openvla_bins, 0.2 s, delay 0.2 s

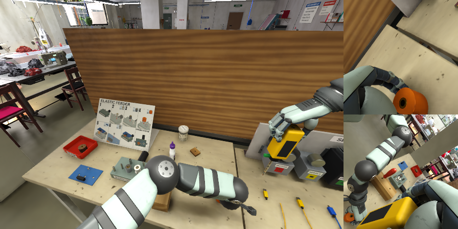R 318 65 383, 0 82 57, -99 -7 11, 35, tips 14 10 105, 19 57 105, 4 58 104, -9 58 102. L 225 363 617, 0 83 56, -27 54 -80, 37, tips 13 -12 104, 20 -61 106, 5 -63 105, -8 -34 52. Base. Camera 675, 0 -83 -56

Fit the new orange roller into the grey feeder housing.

128 128 128 128 128 128 64 128 128 128 128 128 128 128 128 128 128 128 128 128 125 126 128 128 128 71 128 127 128 128 128 128 128 129 128 128 127 127 128 128 128
